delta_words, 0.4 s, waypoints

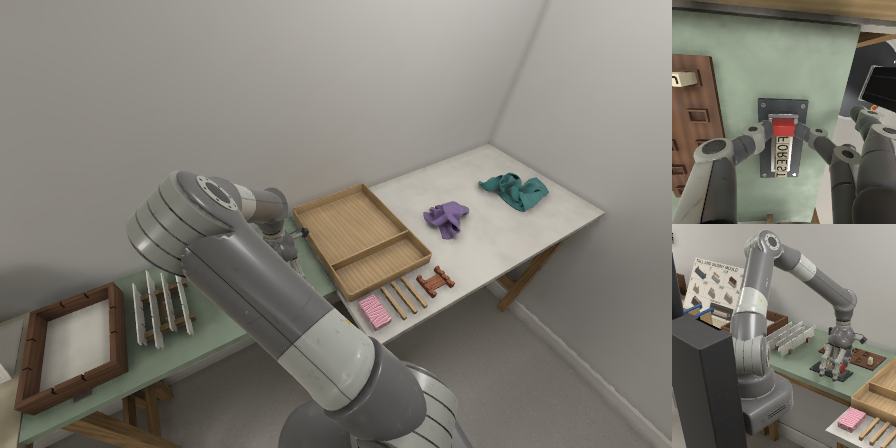R -165 790 539, 3 100 -5, 49 -6 -87, 24, tips 0 -25 175, 30 94 176, 0 22 178, -30 96 176. Camera 1702, 0 72 69, 100 0 0

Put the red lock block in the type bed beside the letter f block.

R down 7 close 15t500513496i500500500m500481492r500500500
